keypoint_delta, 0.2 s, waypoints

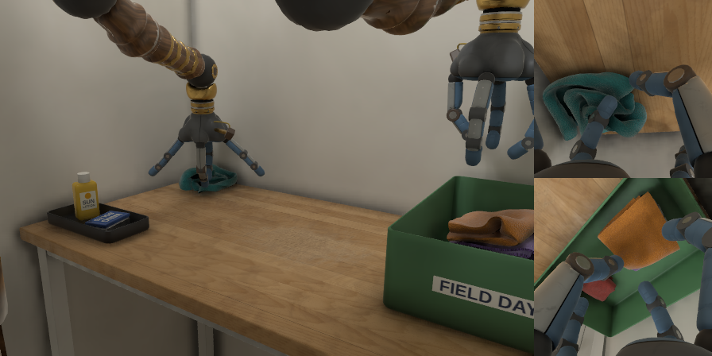R 366 132 741, 0 100 0, 82 0 -57, 37, tips 0 -12 179, 73 0 179, 0 44 179, -91 0 179. L -164 294 1165, 0 99 12, -3 12 -99, 30, tips 0 24 179, 146 0 157, 0 -25 179, -144 0 160. Base. Camera 339, 0 25 97, 100 0 0

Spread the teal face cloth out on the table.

R500500500496500503504500497i500500500m500500500r500500500 L500504505499500493502500502i500500500m500501500r497500497 B500500500
